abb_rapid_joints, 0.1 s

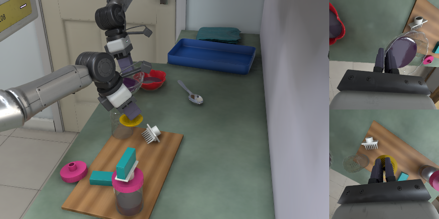R joints 54 53 -69 118 -125 65 26, 501 -194 165, 40 30 -87, 61 -79 1, 10. L joints 90 31 -113 127 55 -67 -71, 416 69 164, 31 -14 -94, 4 -99 16, 7. Torso joints 392. Base. Camera 745 -1005 690, -16 84 -53, 98 18 -1
T_ROB_R: MoveAbsJ [54.1,52.8,-68.7,118.4,-125.3,65.4,26.1], vmax, fine, tool0;
T_ROB_R: g_MoveTo 9.6;
T_ROB_L: MoveAbsJ [89.7,30.9,-113.0,126.8,54.7,-67.4,-70.7], vmax, fine, tool0;
T_ROB_L: g_MoveTo 7.1;
Set_torso [391.7];
Set_base [0.0,0.0,0.0];

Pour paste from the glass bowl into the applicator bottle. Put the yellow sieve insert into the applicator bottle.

T_ROB_R: MoveAbsJ [54.8,54.3,-68.2,121.6,-123.2,66.6,25.2], vmax, fine, tool0;
T_ROB_R: g_MoveTo 0.0;
T_ROB_L: MoveAbsJ [90.9,28.9,-111.6,126.0,57.2,-69.8,-68.7], vmax, fine, tool0;
T_ROB_L: g_MoveTo 0.2;
Set_base [0.2,-0.1,0.0];
